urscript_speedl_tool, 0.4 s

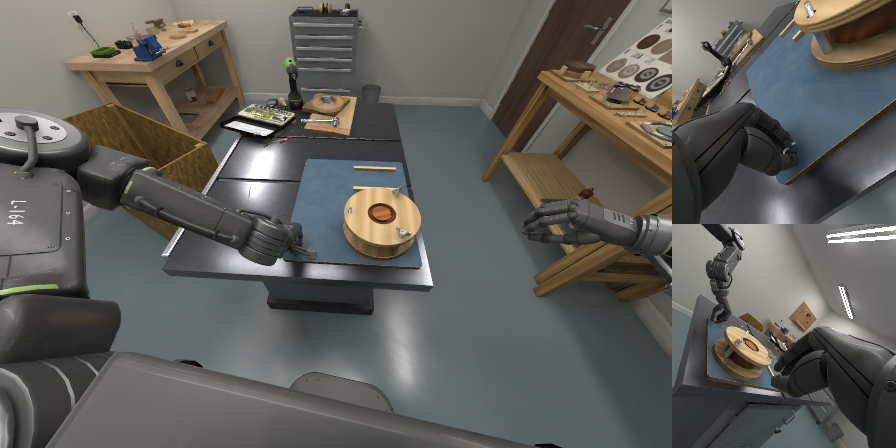R 367 336 252, -47 82 33, -66 -58 48, 5, tips 13 31 104, 17 48 105, 3 49 105, -11 49 103, -23 51 92. L -103 493 317, 0 100 0, -9 0 -100, 7, tips 12 -27 105, 18 -45 105, 4 -47 105, -11 -45 103, -24 -45 92. Base. Camera 517, 0 78 63, 100 0 0

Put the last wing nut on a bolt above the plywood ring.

speedl(in_tool([0.000, 0.000, 0.000, 0.00, 0.00, 0.00]), a=5) # right
rq_move(238) # right
set_thumb([0.000, 0.000, 0.000]) # right
set_index([0.000, 0.000, 0.000]) # right
set_middle([0.000, 0.000, 0.000]) # right
set_ring([0.000, 0.000, 0.000]) # right
set_little([0.000, 0.000, 0.000]) # right
speedl(in_tool([0.001, -0.004, -0.021, 0.00, 0.00, 0.00]), a=5) # left
rq_move(255) # left
set_thumb([-0.002, 0.012, 0.005]) # left
set_index([0.000, -0.008, 0.003]) # left
set_middle([-0.001, -0.003, 0.001]) # left
set_ring([0.000, 0.000, 0.000]) # left
set_little([0.000, 0.000, 0.000]) # left
set_base([0.000, 0.000, 0.000])
